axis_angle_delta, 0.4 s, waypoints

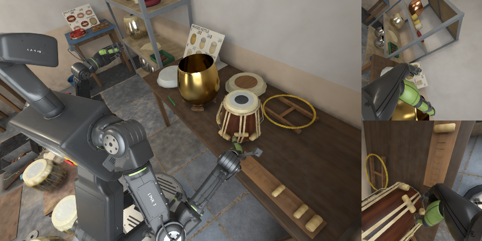R 342 -495 131, 92 31 -22, -6 -46 -89, 21, tips 15 21 124, 15 72 125, 6 43 74, -10 40 66, -21 39 60. L 491 160 491, 65 -75 11, -76 -63 17, 96, tips 15 12 123, 21 -106 124, 4 -106 125, -13 -107 122, -28 -104 102. Base. Camera -114 -544 821, 54 40 -74, 41 -89 -17

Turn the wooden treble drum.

right position: 0.9 -3.8 0.6; rotation: -0.70 -0.08 0.71 25.5; gripper: 2.2; thumb: 0.0 -0.1 0.0; index: 0.0 0.0 0.0; middle: 0.0 0.0 0.0; ring: 0.0 0.0 0.0; little: 0.0 0.0 0.0
left position: 0.0 0.0 0.0; rotation: -0.91 0.20 0.36 0.1
base: 0.0 0.0 0.0
